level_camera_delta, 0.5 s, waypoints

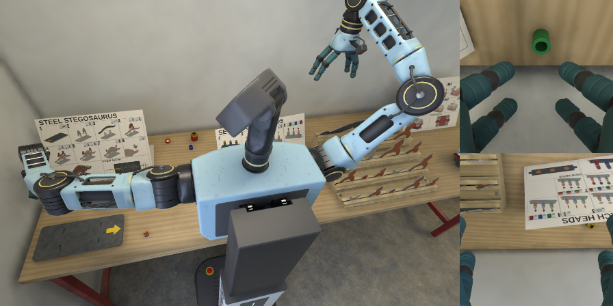R 363 390 738, 0 100 0, -98 0 -21, 112, tips 19 -66 131, 19 66 131, -19 66 131, -19 -66 131. L -704 842 534, -29 96 -6, 21 0 -98, 35, tips 19 26 131, 19 -25 131, -19 -25 131, -19 26 131. Base. Camera 922, 3 74 68, 100 -5 0

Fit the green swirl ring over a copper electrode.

R500500500 L493552495t500500500i500500500m500499500 B500500500
